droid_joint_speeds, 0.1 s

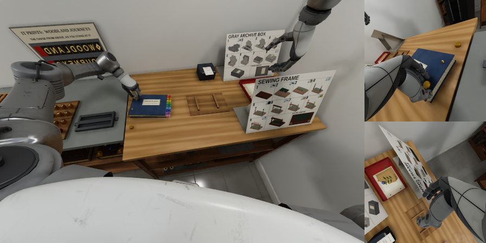R joints 110 69 -106 86 -69 77 -9, 666 -274 1236, 54 36 -76, -53 -55 -64, 60, tips 12 13 134, 25 88 135, 7 89 136, -11 89 131. L joints 61 59 -90 46 -38 80 55, 625 407 933, 0 -1 -100, 32 95 -1, 30, tips 15 -28 134, 26 -73 136, 6 -74 135, -11 -44 71. Torso joints 827. Base. Head 9 57. Camera 125 12 1512, 53 9 -84, 16 -99 0

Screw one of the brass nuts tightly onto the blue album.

[0.00, -0.01, 0.00, 0.00, 0.00, 0.00, 0.00, 0.43, 0.000, 0.000, 0.000, 0.000, 0.000, 0.000, 0.000, 0.000, 0.000, 0.000, 0.000, 0.000, 0.00, -0.01, 0.00, -0.02, 0.00, 0.01, -0.01, 0.79, 0.000, 0.000, 0.000, 0.000, 0.027, -0.009, 0.000, 0.012, 0.000, 0.000, 0.000, 0.000, 0.000, 0.000, 0.000, 0.00, 0.00, 0.00]
